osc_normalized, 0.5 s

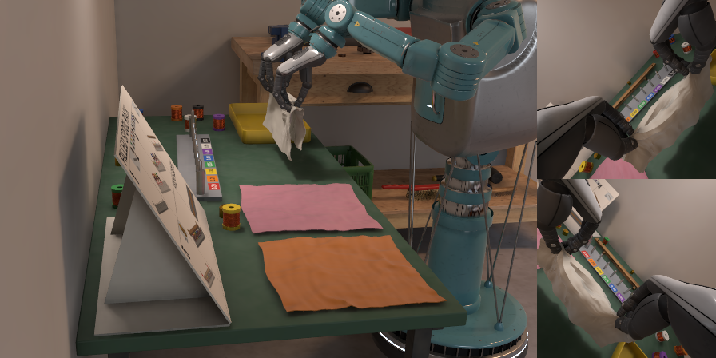R 571 63 170, 0 0 -100, 99 16 0, 1, tips 16 38 123, 21 52 125, 4 56 124. L 567 229 169, -1 0 -100, -99 12 1, 1, tips 15 -39 123, 21 -54 125, 4 -56 124. Base. Camera 894 1704 535, -17 -92 -34, -98 17 3

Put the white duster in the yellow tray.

[0.009, -0.312, 0.094, 0.000, 0.000, 0.000, 1.00, 0.000, 0.000, 0.000, 0.000, 0.000, 0.000, 0.000, 0.000, 0.000, 0.011, -0.288, 0.096, 0.000, 0.000, 0.000, 1.00, 0.000, 0.000, 0.000, 0.000, 0.000, 0.000, 0.000, 0.000, 0.000, 0.000, 0.000, 0.000]
